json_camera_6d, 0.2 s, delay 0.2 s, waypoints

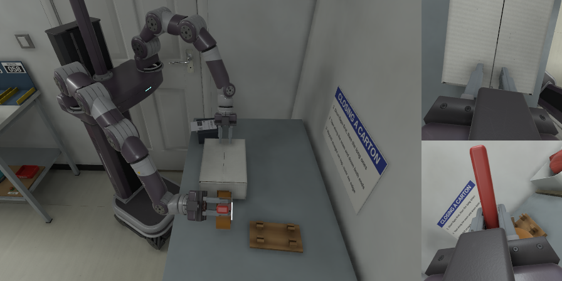R 47 212 797, 93 -3 -36, -4 98 -18, 26. L 65 -1 1130, 0 96 27, -100 -3 8, 33. Base. Camera 868, -4 -75 -66
{"right": {"position": [0.047, 0.212, 0.797], "rotation": [-0.354, -0.179, -0.918, -0.040, 0.983, -0.177], "gripper": 0.026}, "left": {"position": [0.065, -0.001, 1.130], "rotation": [-0.083, 0.272, -0.959, -0.997, -0.027, 0.079], "gripper": 0.033}, "base": [0.000, 0.000, 0.000]}

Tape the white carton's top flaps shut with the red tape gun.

{"right": {"position": [0.048, 0.211, 0.796], "rotation": [-0.353, -0.152, -0.923, -0.032, 0.988, -0.151], "gripper": 0.016}, "left": {"position": [0.065, 0.004, 1.133], "rotation": [-0.089, 0.273, -0.958, -0.996, -0.031, 0.084], "gripper": 0.033}, "base": [0.000, 0.000, 0.000]}
